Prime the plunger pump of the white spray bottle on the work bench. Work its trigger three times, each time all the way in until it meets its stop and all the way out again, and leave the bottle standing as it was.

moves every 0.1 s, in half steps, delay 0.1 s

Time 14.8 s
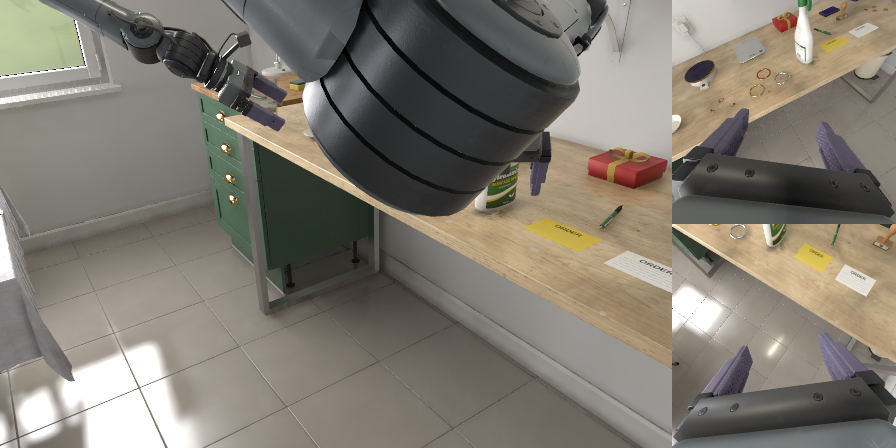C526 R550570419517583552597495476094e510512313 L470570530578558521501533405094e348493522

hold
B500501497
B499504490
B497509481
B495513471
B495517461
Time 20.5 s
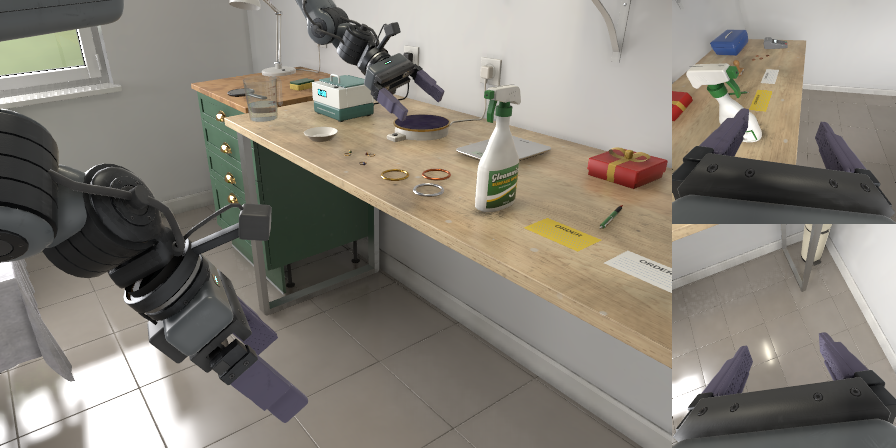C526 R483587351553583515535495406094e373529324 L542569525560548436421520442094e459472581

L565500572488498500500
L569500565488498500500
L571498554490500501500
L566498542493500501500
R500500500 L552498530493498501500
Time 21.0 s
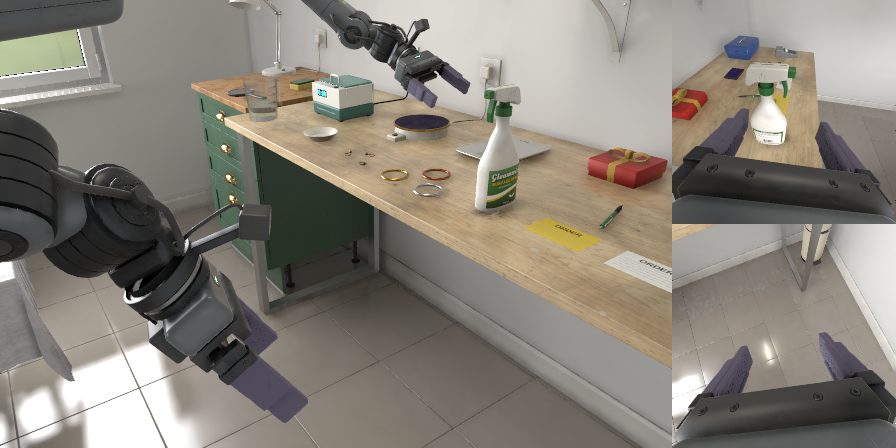C526 R483587351553583515535495406094e373529324 L562568545558541430421511440094e458489581

L537500519
L520500509497500501500
hold
hold
hold
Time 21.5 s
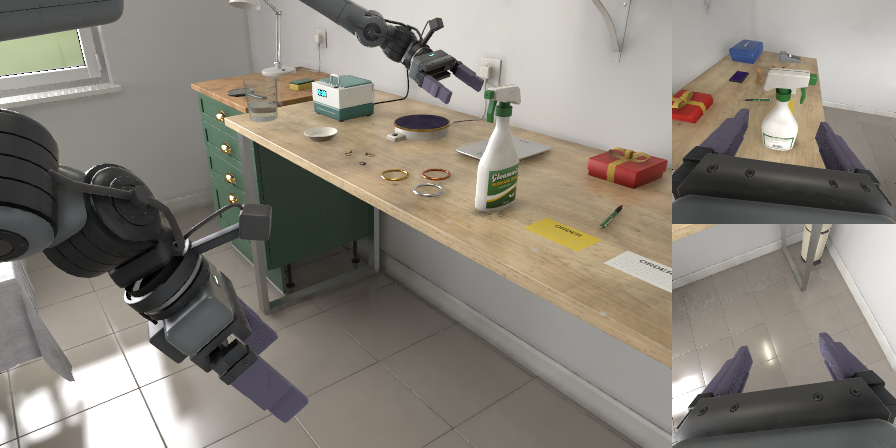C526 R483587351553583515535495406094e373529324 L569568548558539429421508440094e460499578

L511508485
L521516468501498498500
L528524454
L533528450502498501500
L539526451502496501500
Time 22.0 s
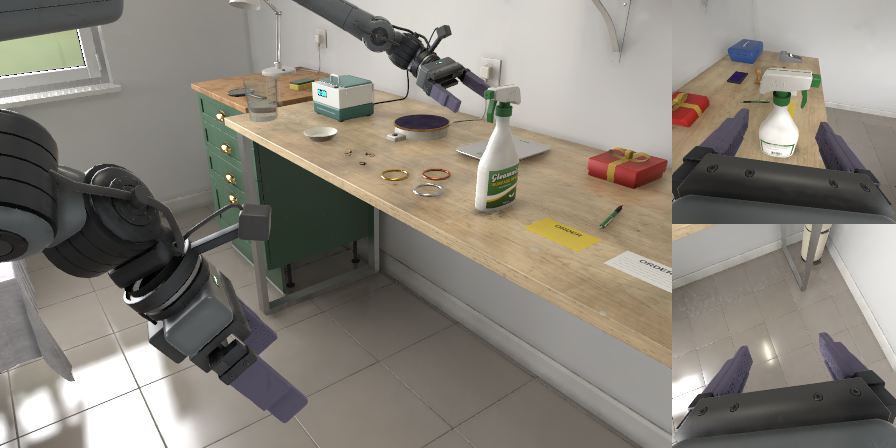C526 R483587351553584515535495406094e373529324 L573572541559539429421509439094e463503575

L541526452
L537526455
L535522458
L530518467
L525516473
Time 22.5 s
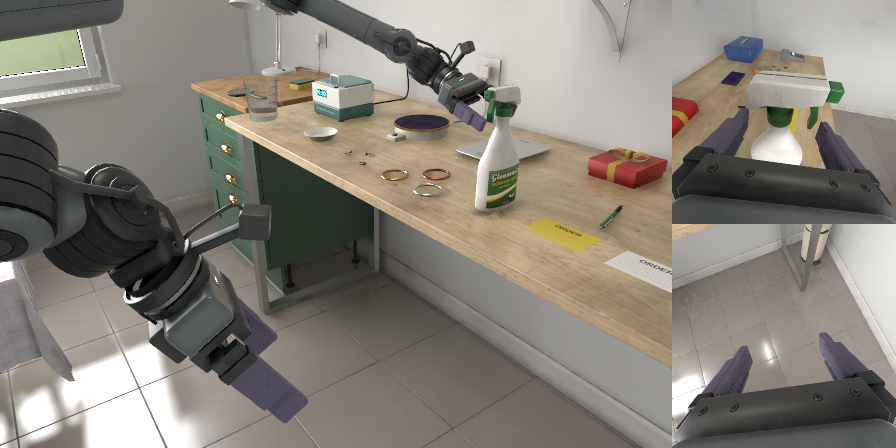C526 R483587351553583515535495406094e373529324 L584579529560539430422509438094e472512565

L516512479
L510508487
L505502496
L503500499
hold
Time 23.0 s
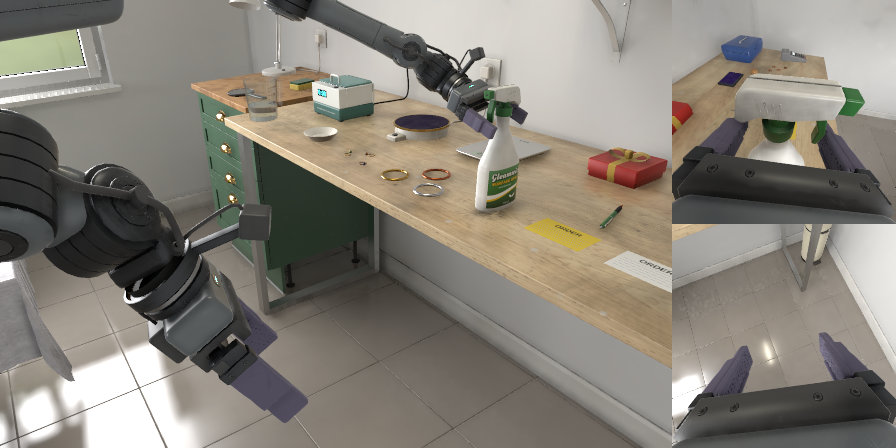C526 R483587351553583515535495406094e373529324 L587581525560539431422509438094e476514559

hold
L500500500500500500460
L500500500500500500460
L500500500500500500460
hold
L500500500500500500463
hold
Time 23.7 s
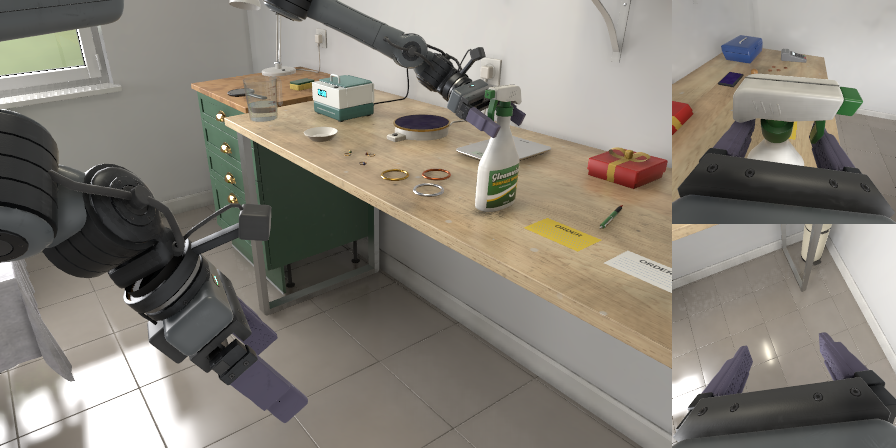C526 R483587351553583515535495406094e373529324 L587581525560539430422509438076e476514559

hold
hold
hold
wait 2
L500498500500500500492
hold
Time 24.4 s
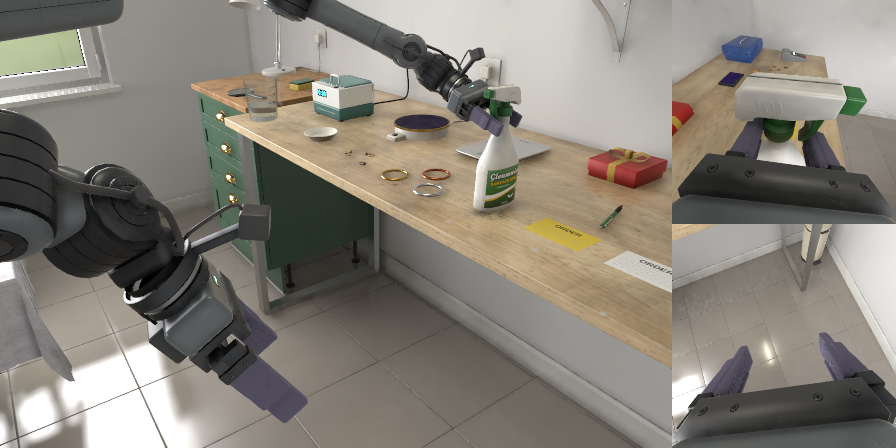C526 R483587351553583515535495406094e373529324 L587581525560539431422510438053e476514559

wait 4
L501498503
hold
hold
hold
L502498501499500502533
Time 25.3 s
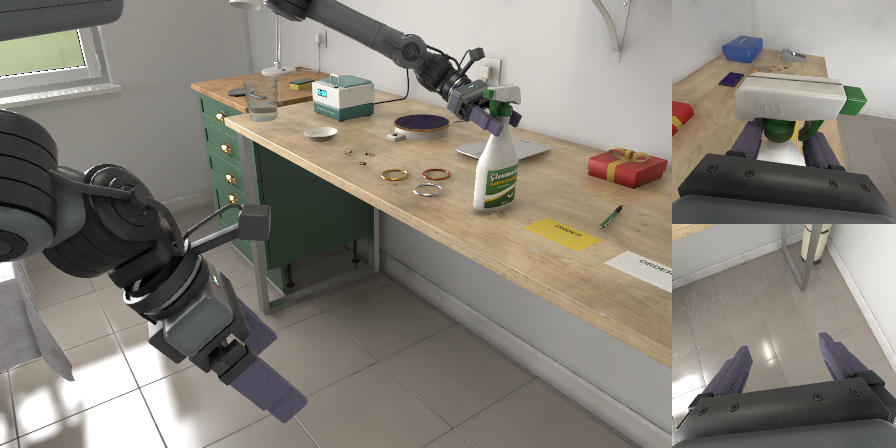C526 R483587351553583515535495406094e373529324 L587581525561539431422510438052e476514559

hold
L500498500
L500498500500500500500
hold
hold
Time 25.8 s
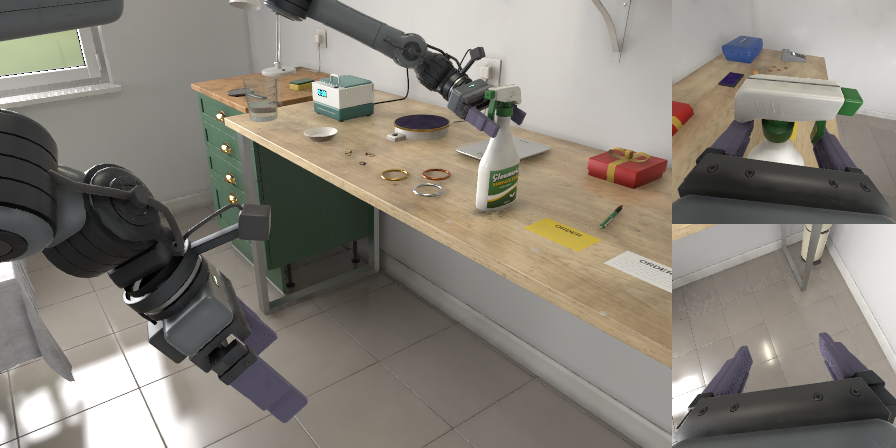C526 R483587351553583515535495406094e373529324 L587581525560539431422509438085e476514559

hold
hold
L498500499500500500460
hold
hold
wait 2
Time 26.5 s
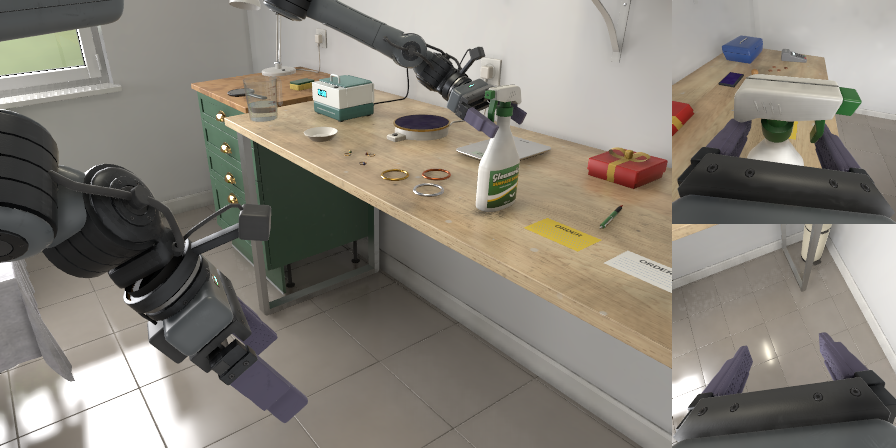C526 R483587351553583515535495406094e373529324 L587581525560539431422509438080e476514559

hold
hold
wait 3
L500498500500500500533
hold
hold
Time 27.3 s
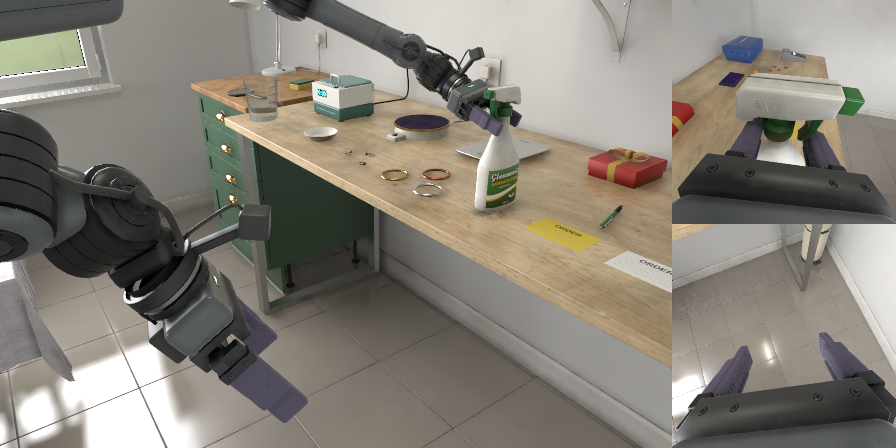C526 R483587351553583515535495406094e373529324 L587581525561539431422510438053e476514559

hold
L502500501
hold
L498502499499500502460
hold
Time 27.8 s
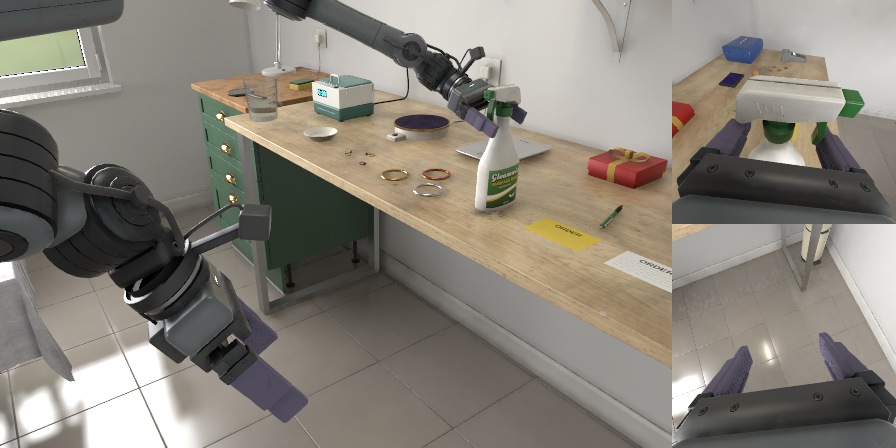C526 R483587351553583515535495406094e373529324 L587581525561539431422510438086e476514559

hold
hold
hold
L502500501
hold
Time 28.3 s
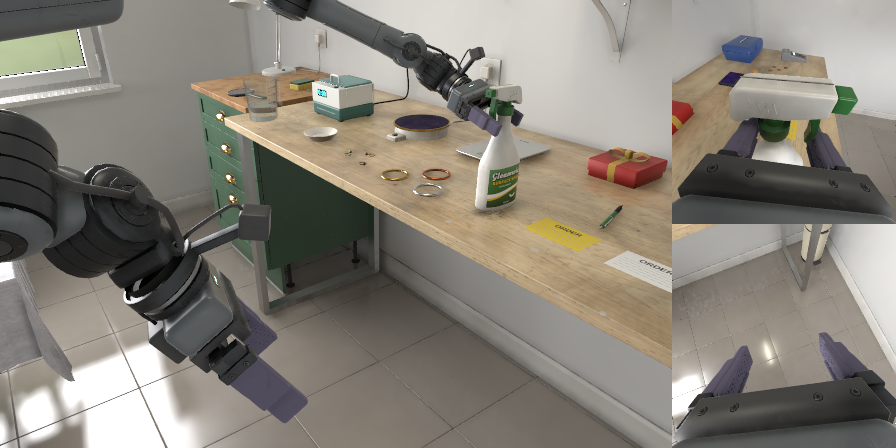C526 R483587351553583515535495406094e373529324 L587581525560539431422509438056e476514559

hold
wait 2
L500498500500500500540
L500498500500500500540
L500498500500500500540
L502498501500500500540
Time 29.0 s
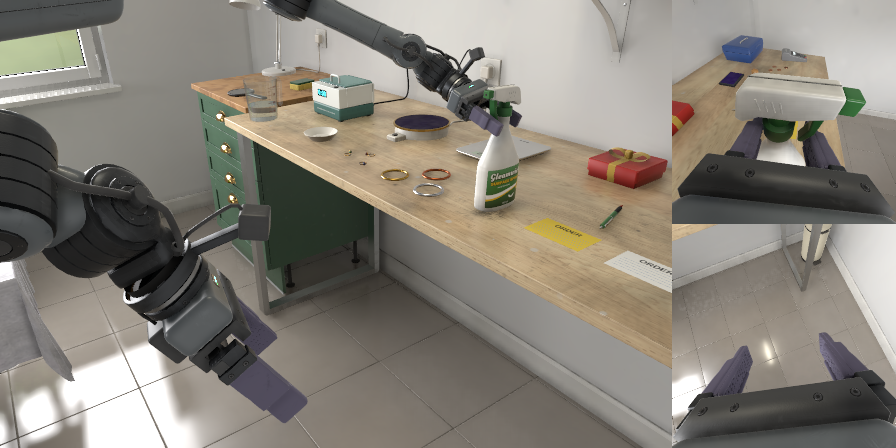C526 R483587351553583515535495406094e373529324 L587581525561539431422510438053e476514559

L502500501500500500523
hold
hold
hold
L492496509
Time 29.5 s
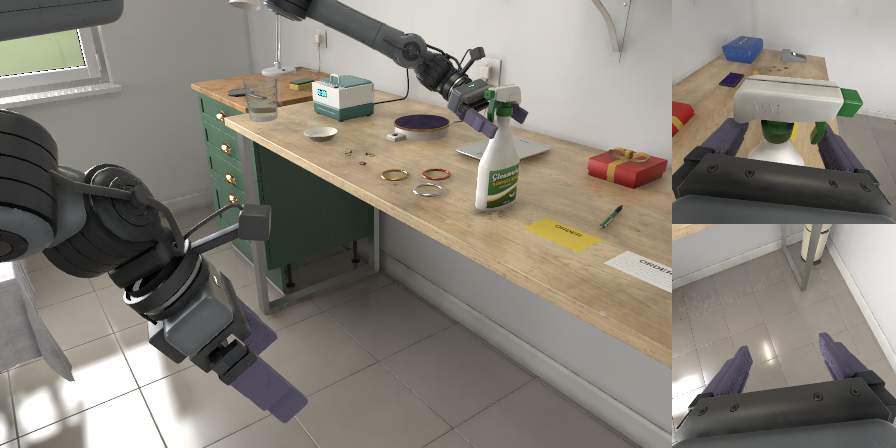C526 R483587351553583515535495406094e373529324 L587581525561539431422510438094e476514559

L481488521
L468480537
L457474547
L449468554
L441462556
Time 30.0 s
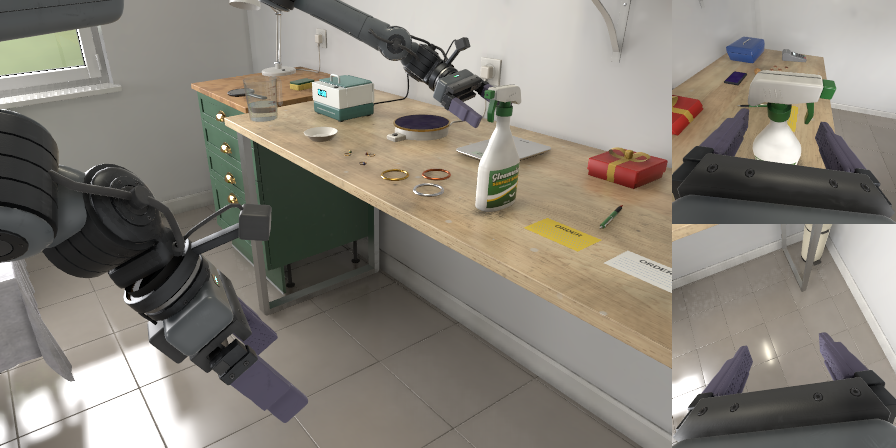C526 R483587351553583515535495406094e373529324 L580576534561539431423510437094e469510568

L435458553
L431454548
L435458534
L442464520
L462476510
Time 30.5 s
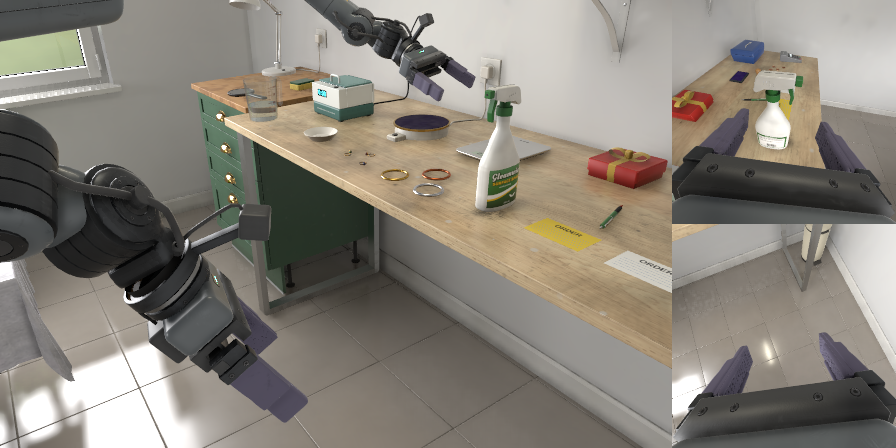C526 R483587351553583515535495406094e373529324 L563565545561540431423510437094e458490581

L484490504
hold
hold
hold
hold
hold
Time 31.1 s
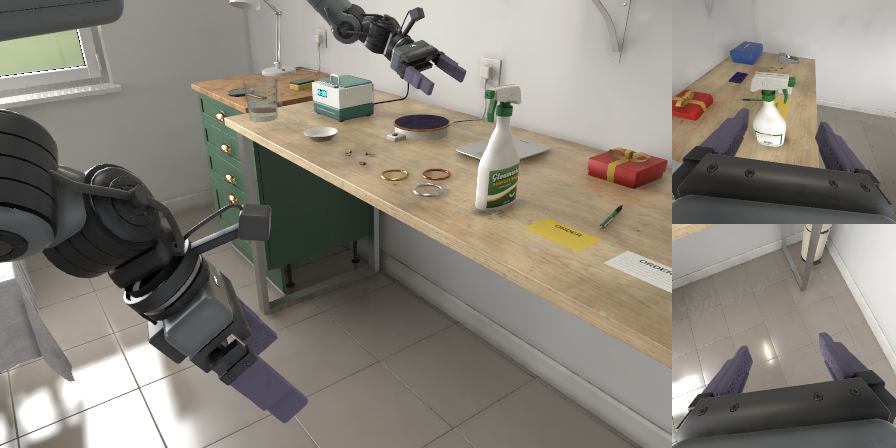C526 R483587351553583515535495406094e373529324 L558562547561539431422510438094e458483582

L498502499
hold
hold
hold
hold
hold
